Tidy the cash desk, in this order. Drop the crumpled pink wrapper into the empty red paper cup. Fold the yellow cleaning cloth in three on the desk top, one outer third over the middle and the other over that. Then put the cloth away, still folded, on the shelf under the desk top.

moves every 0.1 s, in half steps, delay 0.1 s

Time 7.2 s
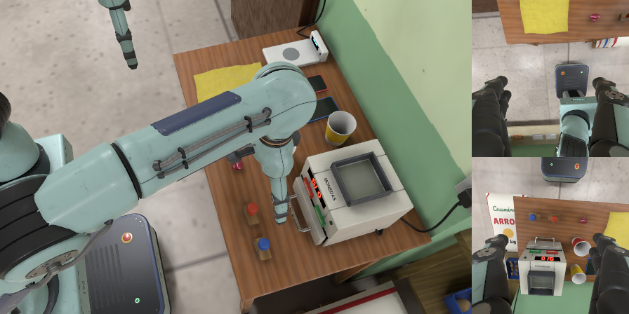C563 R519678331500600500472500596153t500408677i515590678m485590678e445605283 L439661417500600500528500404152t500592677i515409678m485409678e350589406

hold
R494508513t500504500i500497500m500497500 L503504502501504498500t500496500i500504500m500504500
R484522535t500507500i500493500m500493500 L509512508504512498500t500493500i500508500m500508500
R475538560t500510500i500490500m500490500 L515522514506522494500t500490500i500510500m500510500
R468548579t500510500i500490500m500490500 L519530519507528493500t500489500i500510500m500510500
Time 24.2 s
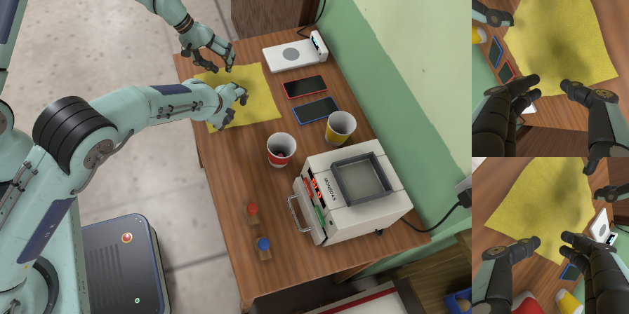C563 R502741416532582548546443568036t500470676i515529678m485529678e441627326 L492740458556582486420557519036t500530677i515471678m485471678e386627448

R500526500 L500528500
R496514500 L497514498
R488506497 L491504496
R474500493 L472502491
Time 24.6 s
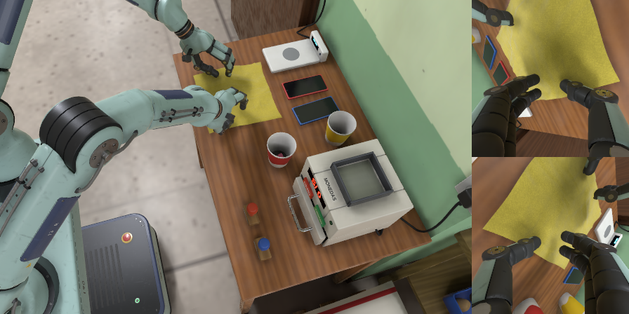C563 R502745416532582548545442568035t500471676i515529678m485529678e441630328 L491745458556582486420557519035t500529677i515471678m485471678e387631450

R461500487 L457502486t500501500
R449500483t500498501 L446500484
R447500482 L444500483t500503500
R447500482 L444500483
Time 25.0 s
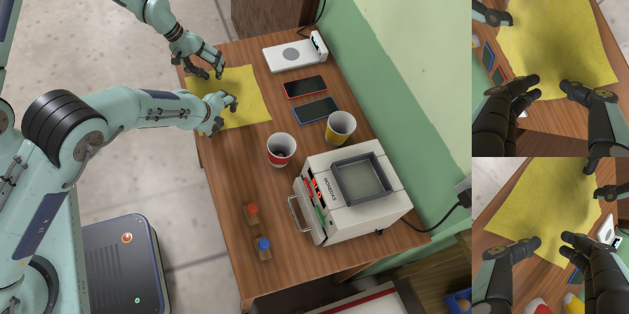C563 R493745413532582548545442568035t500471676i515529678m485529678e437626328 L482745455556582487421557519035t500529676i515471678m485471678e381628451

R446502484t500498501 L444500483
R448500485t500497501 L446500484t500502501
R450500485 L450500485t500502501
R463502488 L460500488
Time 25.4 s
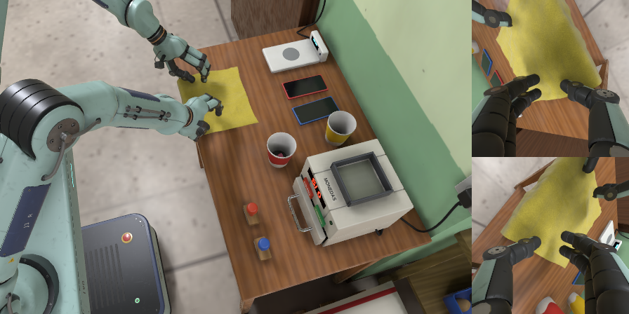C563 R482745410532582548545442568036t500471677i515529678m485529678e429621329 L470745452556582487421557519036t500530676i515471678m485471678e372624451

R477502492t500497500 L474500493t500502501
R488498497 L488498497
R496492500 L494492498
R498474499t500497501 L498474499
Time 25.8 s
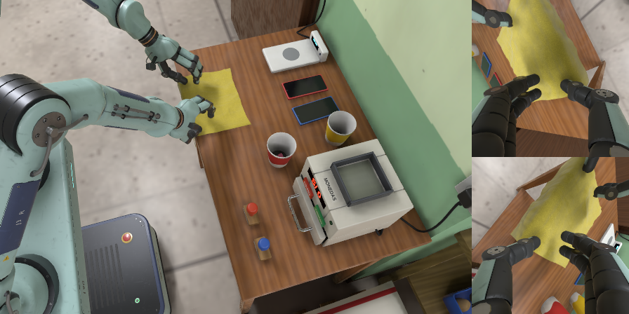C563 R477745408532582548545442568037t500469677i515529678m485529678e424618329 L465745450556582487420557519037t500531677i515471678m485471678e367623451

R498460499t500500501 L500460500t500499500
R500468500t500502500 L501468498
hold
R502500501
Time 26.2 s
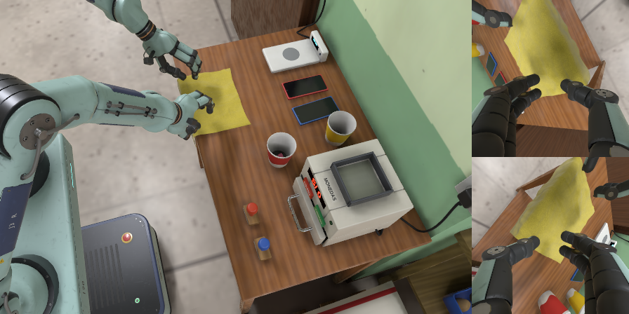C563 R477739408532582548545442568037t500469677i515529678m485529678e423615327 L465739450556582487420557519037t500531677i515471678m485471678e365618448

hold
hold
hold
R490496493506500499500t500497500i500503500m500503500 L487498499496498495500t500503499i500497500m500497500
